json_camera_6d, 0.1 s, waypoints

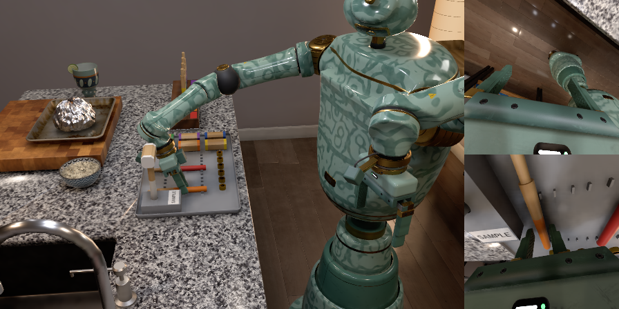R -145 98 1419, 38 84 39, -7 -40 92, 30. L 273 123 880, 2 86 52, -34 -48 81, 110. Base. Camera 837, -2 -86 -52
{"right": {"position": [-0.145, 0.098, 1.419], "rotation": [-0.924, 0.370, 0.093, -0.066, -0.397, 0.916], "gripper": 0.030}, "left": {"position": [0.273, 0.123, 0.880], "rotation": [-0.941, 0.193, -0.278, -0.337, -0.479, 0.810], "gripper": 0.110}, "base": [0.000, 0.000, 0.000]}

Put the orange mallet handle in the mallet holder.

{"right": {"position": [-0.151, 0.101, 1.421], "rotation": [-0.928, 0.361, 0.094, -0.063, -0.399, 0.915], "gripper": 0.030}, "left": {"position": [0.273, 0.123, 0.881], "rotation": [-0.941, 0.191, -0.280, -0.338, -0.480, 0.810], "gripper": 0.110}, "base": [0.000, 0.000, 0.000]}
